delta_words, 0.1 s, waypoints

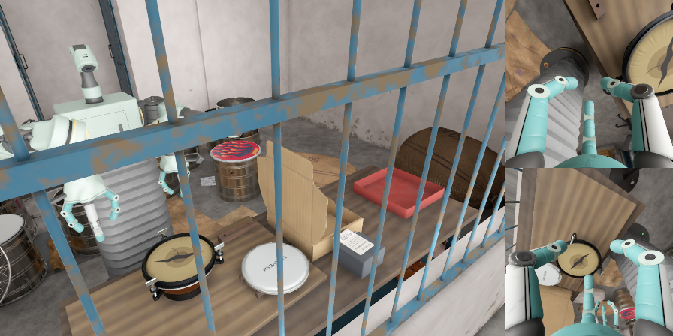R -409 458 613, 0 100 0, -51 0 86, 74, tips 0 -45 146, 39 22 147, -39 22 147. L -298 574 957, 0 100 0, 56 0 -83, 41, tips 0 29 147, 24 -14 146, -25 -14 146. Base. Camera 822, -3 46 89, 100 6 0

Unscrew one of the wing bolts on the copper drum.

R up 1 away 1 tipaway 0 close 1t500500500i500501500m500501500 L away 1 tipaway 0 open 1t500500500i501500500m500500500 B544423484
